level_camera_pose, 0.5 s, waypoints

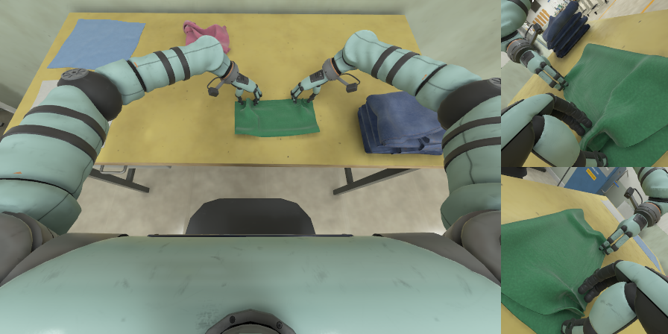R 192 507 431, -3 100 0, -100 -3 -3, 36, tips 13 15 105, 18 65 105, 3 63 105. L -8 506 422, 3 100 0, -100 3 -2, 35, tips 13 -15 105, 18 -63 106, 3 -62 105. Base. Head 0 63. Camera 1324, 0 95 32, 100 0 0
R548627358497600500400497497036t500500500i500500500m500500500 L498627355503600500400503498035t500500500i500500500m500500500 B500500500 E500500

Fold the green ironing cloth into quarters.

R550627358497600500400497497040t500497500i500501500m500503500 L496627355503600500400503498041t500503500i499497499m500497500 E500499
